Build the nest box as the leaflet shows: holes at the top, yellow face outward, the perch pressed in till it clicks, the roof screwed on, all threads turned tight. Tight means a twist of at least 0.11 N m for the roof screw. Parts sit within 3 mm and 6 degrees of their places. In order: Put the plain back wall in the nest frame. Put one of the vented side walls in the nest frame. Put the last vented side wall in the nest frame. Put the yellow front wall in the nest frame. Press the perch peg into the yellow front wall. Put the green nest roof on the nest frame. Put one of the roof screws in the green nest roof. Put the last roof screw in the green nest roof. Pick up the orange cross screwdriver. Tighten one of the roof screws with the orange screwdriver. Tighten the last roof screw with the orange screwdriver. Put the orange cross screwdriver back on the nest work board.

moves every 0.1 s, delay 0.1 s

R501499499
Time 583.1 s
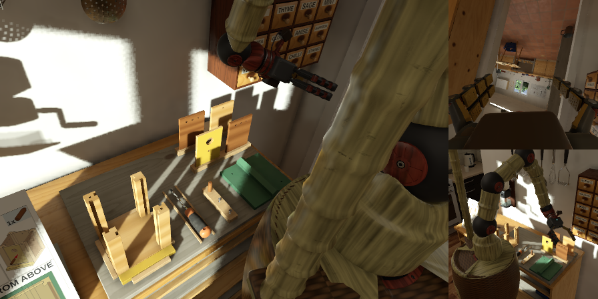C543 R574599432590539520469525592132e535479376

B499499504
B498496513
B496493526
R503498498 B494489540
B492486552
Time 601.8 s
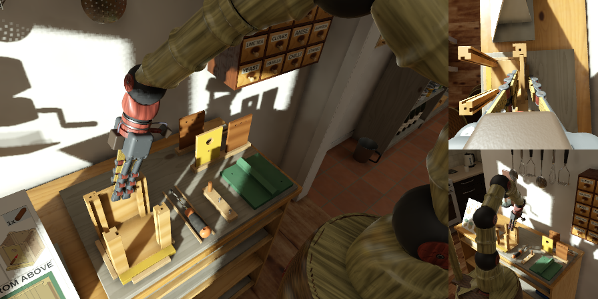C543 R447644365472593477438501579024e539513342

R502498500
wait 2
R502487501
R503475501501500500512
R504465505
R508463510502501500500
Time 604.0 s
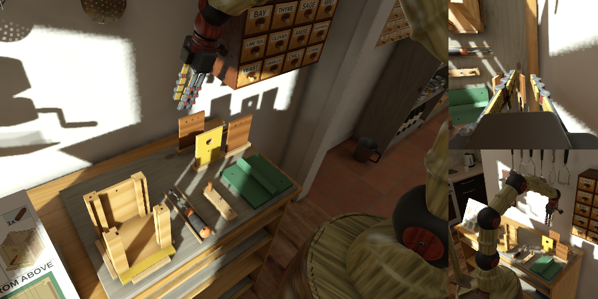C543 R481624441472596497439485578036e556511366

R511529519
R505524507
R502515500501500500500
R500506498
R500501498
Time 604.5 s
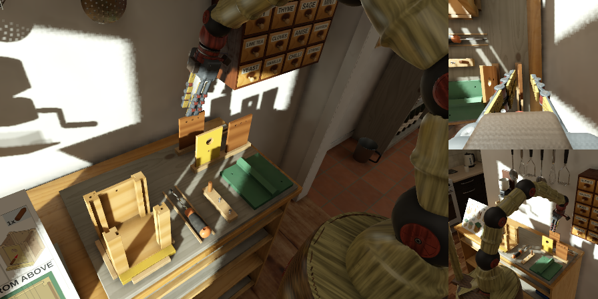C543 R484635446474596494439488578036e554517373

hold
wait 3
R500498498
R500498497
hold
hold
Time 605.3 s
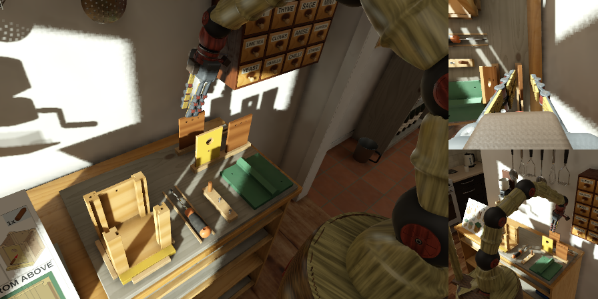C543 R484635446474596494439488578036e554517372

hold
R501502499498500498500
R502506499495500496500
R502513499494500495500
R501517499494500495500
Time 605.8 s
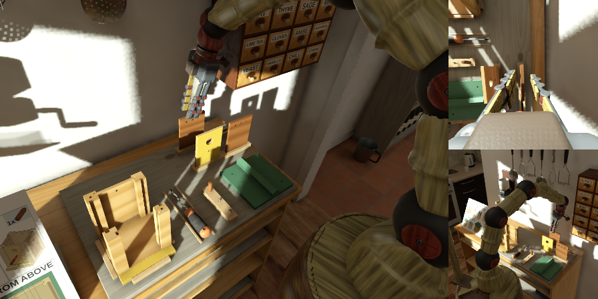C543 R484638446478597489439495579036e551520376

R501519498
R500517498499500499464
R500513497
R500507498
R500502499
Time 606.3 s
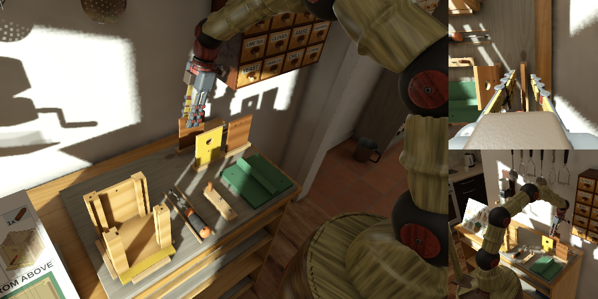C543 R484646445481597486438499579032e548525379

R500500499
hold
hold
hold
hold
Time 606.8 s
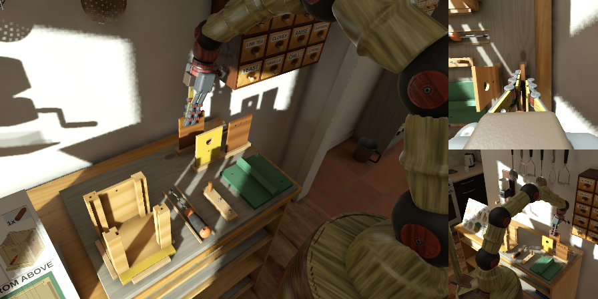C543 R484647445481597486438499579008e548526379

hold
R501487498
R500477496
R497470488500503500500
R494471476500506499500
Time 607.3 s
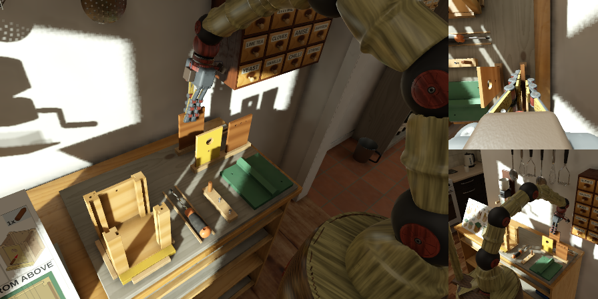C543 R483640444481597487440499580008e550521376

R487470465500510498500
R481469457500513497500
R476469454500517497500
R473471455500520497500
R471472457500522498500
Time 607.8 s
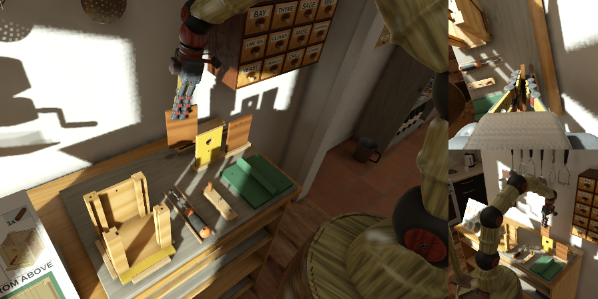C543 R474625423482598493462500593008e551509359

R470473458500524498500
R470473458500525498500
R471473457500526499500
R474474455500527500500
R476474454501528500500
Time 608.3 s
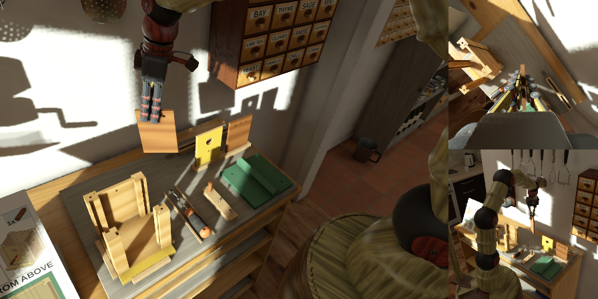C543 R459612400483599502507499600008e550501343

R478474454501528500500
R479474453501528501500
R481475452501527502500
R483476450500525502500
R485478449500523502500
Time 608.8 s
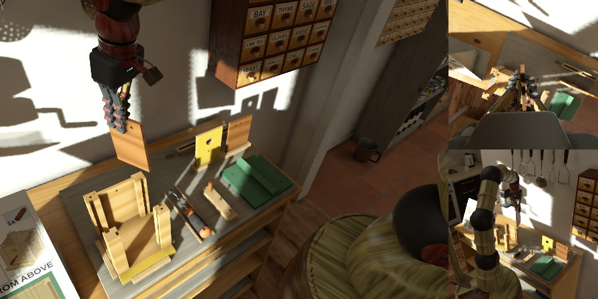C543 R448600374484598512552498585008e552496329

R486482448501521502500
R487489447501519503500
R488497449500516503500
R491510459500512502500
R493520472500508501500
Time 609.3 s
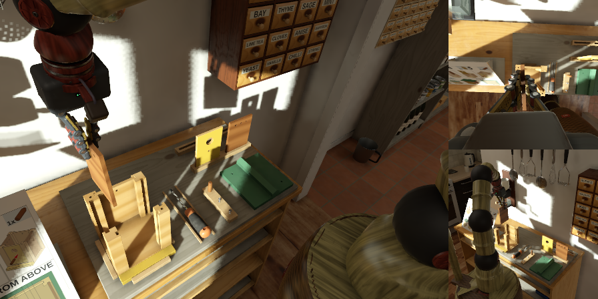C543 R442597348485597519576499565008e551495319

R497521486499504501500
R500514495499502501500
R503506500
hold
hold
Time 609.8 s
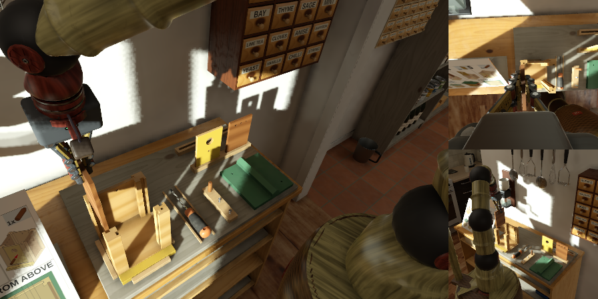C543 R441604344485597519579500562008e548497318

hold
hold
hold
R502498501
R502498502
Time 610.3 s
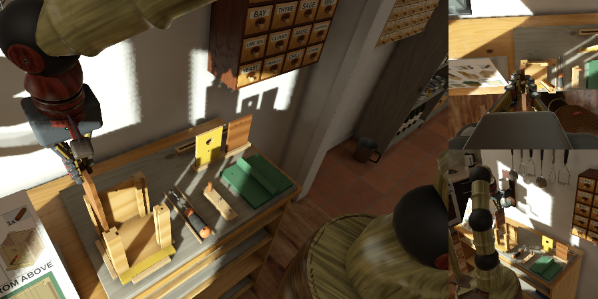C543 R441604344485597519579500562008e548497318

hold
hold
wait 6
R503498499
R504499498500500501500
R503501498
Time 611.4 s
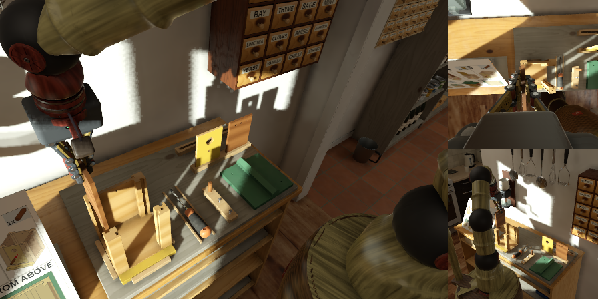C543 R441604344485597519579500562008e548497318

R503503499
R502504500
R502504500
R502502500
R502500500
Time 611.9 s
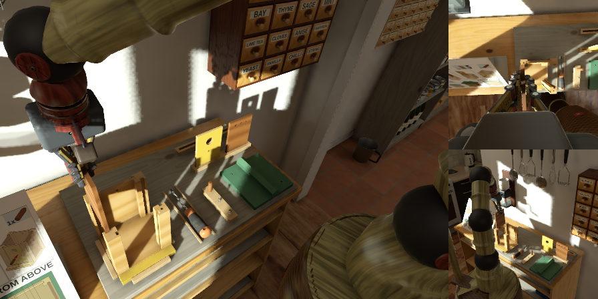C543 R442607344485597519579500562008e548497318

hold
hold
R502500500e496507501
R502505500e496510501
R502511500e496517501
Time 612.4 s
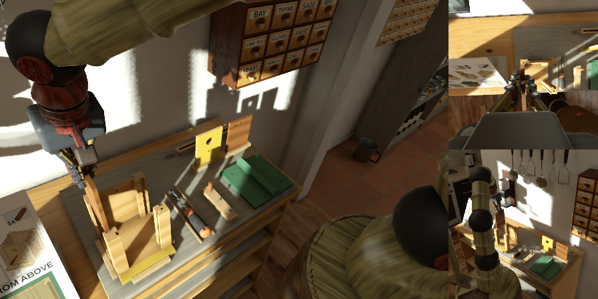C543 R442608344485597519579501562008e548498318

R502517500e496522501
R502524500e495528501
R502528500e494529501
R502527500e493528501
R502523500e494526501
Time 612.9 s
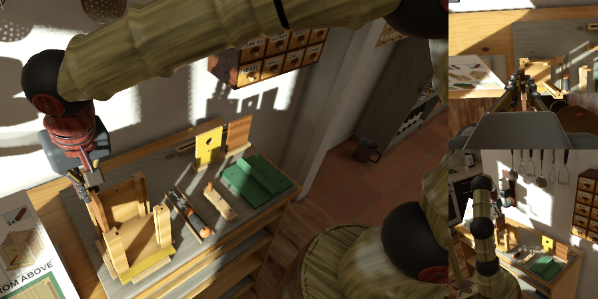C543 R442622344485597519579501561008e548511318

R502520500e495525501
R502521500e495525501
R502521500e495525501
R502520500e495525501
R501520500e495525501
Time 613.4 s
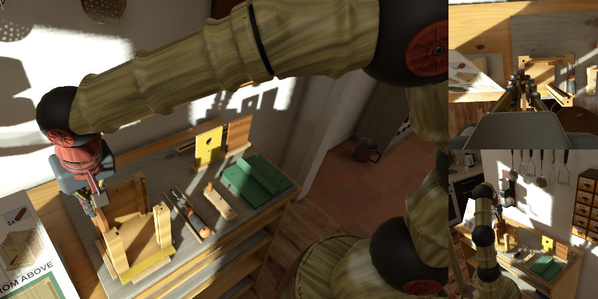C543 R442633344485597519579501562008e548523318

R502520500e495525501
R502520500e496524501
R502516500e497523501
R502511500e497520501
hold
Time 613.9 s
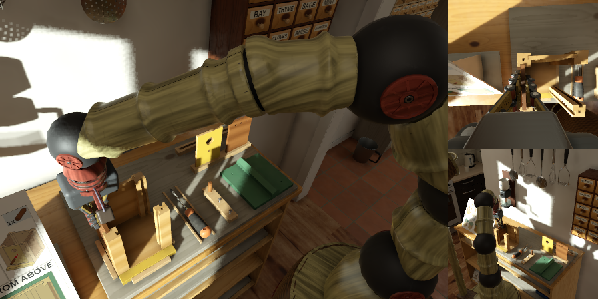C543 R442643344485597519579501562008e548532318

hold
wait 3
R501500500500500500516
hold
hold
hold
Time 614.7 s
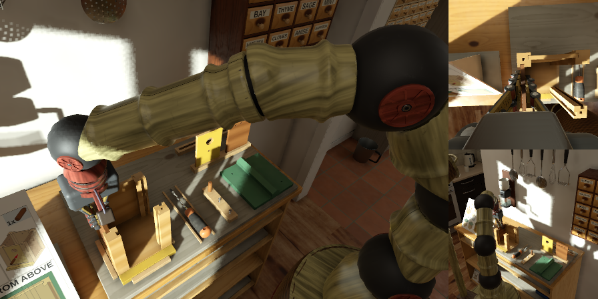C543 R442643344485597519579500562008e548534318

hold
hold
R502497500
hold
hold
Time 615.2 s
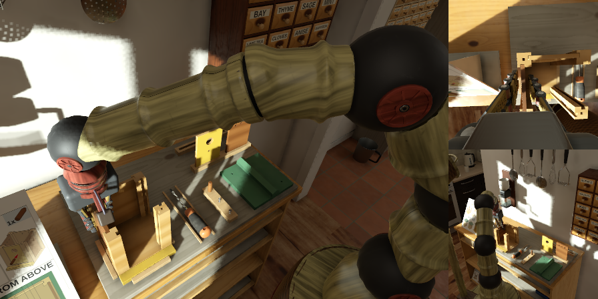C543 R442644344485597519579500562024e548534318

hold
R502487500
R502475500500501500512
R504465502500502501500
R509464506500503501500
R517463517500506504500
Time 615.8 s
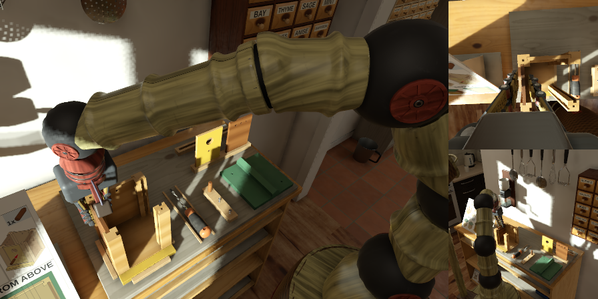C543 R442635344485597519580501561024e551532318

R526465528501509507500
R534473537501512511500
R537480542502514515500
R537487544501516518500
R537491544501517519500
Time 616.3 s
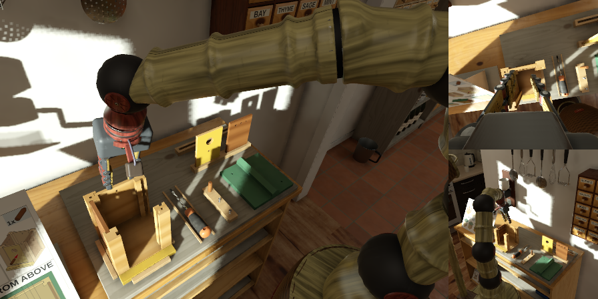C543 R455621359473593523588514546036e571526319

R538494545499519519500
R538495544498520518500
R538496545496520515500
R538497545494521511500
R539497545492522507500
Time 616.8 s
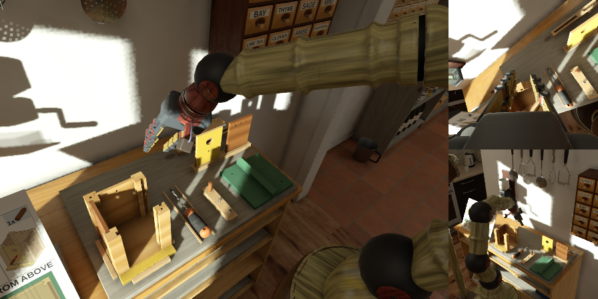C543 R475617385453582532588546512036e593525314

R539497545490523502500
R540498545489523496500
R540499544489524491500
R538500542490524487500
R536500540492523484500
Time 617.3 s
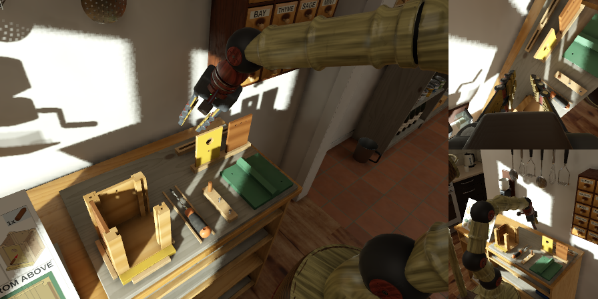C543 R494617409469589532585541468036e587524320

R535501538493521483500
R535502537494520482500
R537504538496519482500
R537508539497519481500
R537515538498517483500
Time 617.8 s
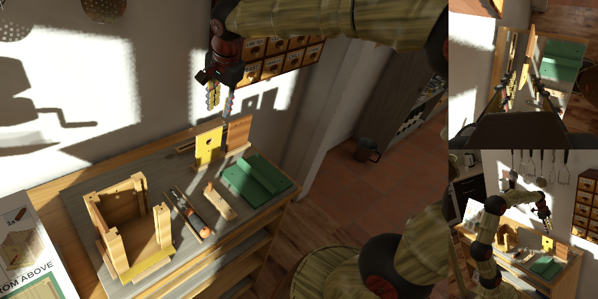C543 R511619429507596527575512435036e572527337

R534523536500515486500
R528528527501511491500
R519528517502507495500
R510522508
R505515502
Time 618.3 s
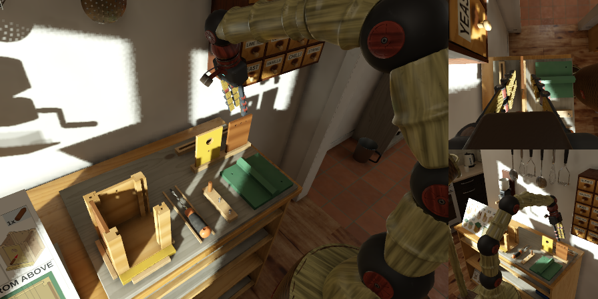C543 R524632444529593522561500421036e565533350

R501507500
hold
hold
hold
hold
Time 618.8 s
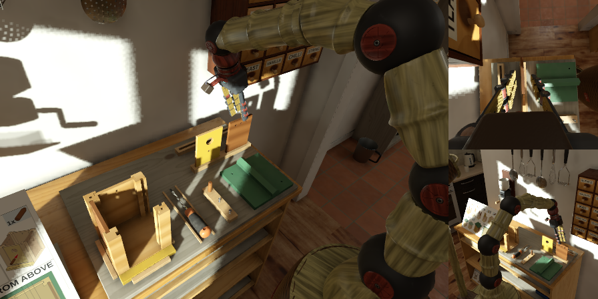C543 R524635445529593523561500421036e565534351

hold
hold
R500498498
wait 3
R501507500
R502516501
R503523502
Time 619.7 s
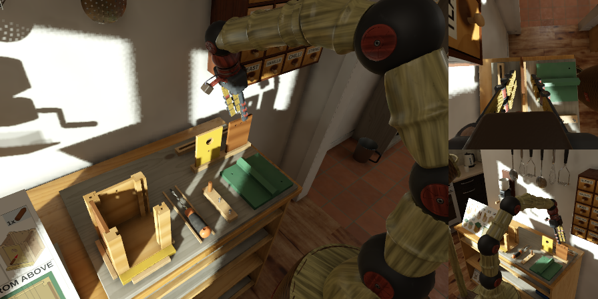C543 R524637445529593523561501421036e564535351

R503522502500500501464
R502517501
R502510500
R501504500501499500500
hold
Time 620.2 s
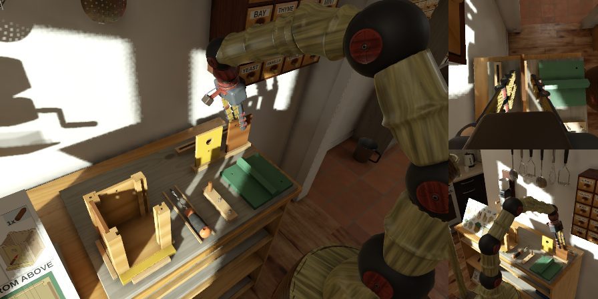C543 R525646446528593523561501421036e563537354

hold
hold
hold
hold
hold
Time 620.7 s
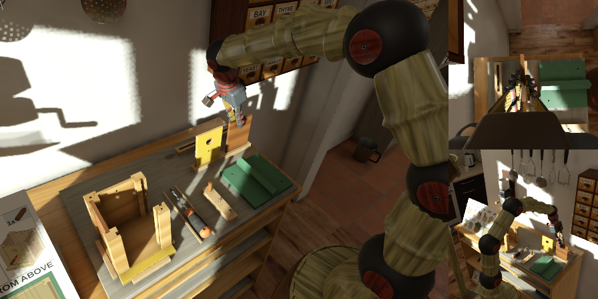C543 R525646446528593524562501421008e563537354

hold
hold
hold
R501488499
R500476497500499500500
R499462490499496501500
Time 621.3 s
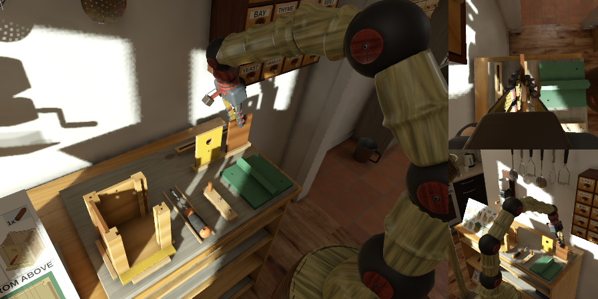C543 R525642446528593524562501422008e564535352

R497457480498492501500
R493456470497488501500
R487460463497485501500
R480465460496482501500
R475468460496480502500
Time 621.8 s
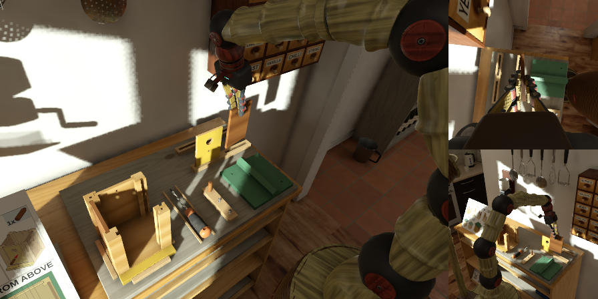C543 R520622431521594526578500438008e573527337

R472472460496478502500
R470474459496476502500
R469475459497474502500
R468477459497473503500
R467478460498473502500
